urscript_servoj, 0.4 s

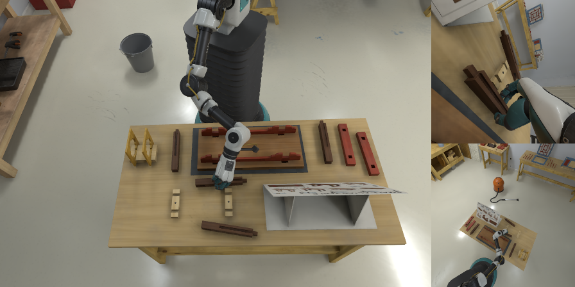R joints 6 49 73 3 -76 44, 331 -701 24, -42 -27 -87, 54 -84 0, 26, tips 15 25 125, 24 66 126, 6 66 126, -10 40 66, -22 39 59. Torso joints 343. Base. Camera 634 -1102 1156, -31 42 -85, 86 51 -6
servoj([0.0989, 0.8627, 1.2770, 0.0536, -1.3274, 0.7603])
rq_move(186)
set_thumb([0.015, 0.025, 0.125])
set_index([0.024, 0.066, 0.126])
set_middle([0.006, 0.066, 0.126])
set_ring([-0.010, 0.040, 0.066])
set_little([-0.022, 0.039, 0.059])
set_torso([0.343])
set_base([0.000, 0.000, 0.0000])

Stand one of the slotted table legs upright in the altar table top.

servoj([0.0996, 0.8534, 1.2593, 0.0439, -1.3095, 0.7616])
rq_move(233)
set_thumb([0.017, 0.046, 0.118])
set_index([0.022, 0.054, 0.122])
set_middle([0.005, 0.056, 0.121])
set_ring([-0.010, 0.040, 0.063])
set_little([-0.021, 0.040, 0.057])
set_base([0.000, 0.000, -0.0001])
